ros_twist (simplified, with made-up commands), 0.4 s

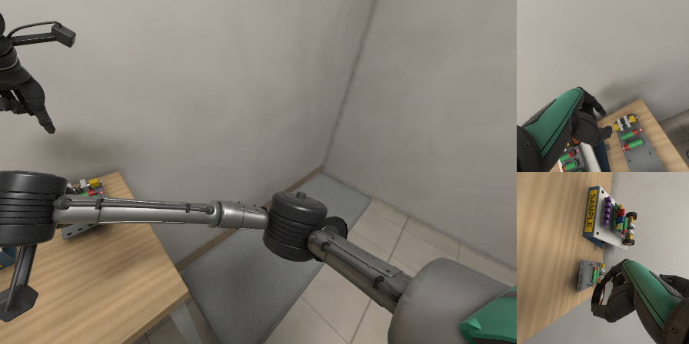R 522 196 962, 67 -22 -71, 32 95 0, 27, tips 15 17 124, 15 73 125, 6 46 62, -10 43 56, -22 41 51. L 700 266 1082, 0 0 -100, -88 -47 0, 12, tips 15 -28 124, 15 -66 125, 6 -44 74, -10 -40 66, -21 -39 59. Base. Head -20 26. Camera 166 -32 1264, 75 -31 -58, -34 -94 6

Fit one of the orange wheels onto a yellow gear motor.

right_twist: {linear: {x: -0.006, y: 0.019, z: 0.000}, angular: {x: 0.00, y: 0.00, z: 0.02}}
right_gripper: {position: 0.012}
right_thumb: {thumb_x: 0.000, thumb_y: 0.000, thumb_z: 0.000}
right_index: {index_x: 0.000, index_y: 0.000, index_z: 0.000}
right_middle: {middle_x: 0.000, middle_y: 0.000, middle_z: 0.000}
right_ring: {ring_x: 0.000, ring_y: 0.000, ring_z: 0.000}
right_little: {little_x: 0.000, little_y: 0.000, little_z: 0.000}
left_twist: {linear: {x: 0.000, y: 0.000, z: 0.000}, angular: {x: 0.00, y: 0.00, z: 0.00}}
left_gripper: {position: 0.012}
left_thumb: {thumb_x: 0.000, thumb_y: 0.000, thumb_z: 0.000}
left_index: {index_x: 0.000, index_y: 0.000, index_z: 0.000}
left_middle: {middle_x: 0.000, middle_y: 0.000, middle_z: 0.000}
left_ring: {ring_x: 0.000, ring_y: 0.000, ring_z: 0.000}
left_little: {little_x: 0.000, little_y: 0.000, little_z: 0.000}
cmd_vel: {linear: {x: 0.002, y: -0.009}, angular: {z: -0.029}}
head: {pan: 0.00, tilt: 0.00}
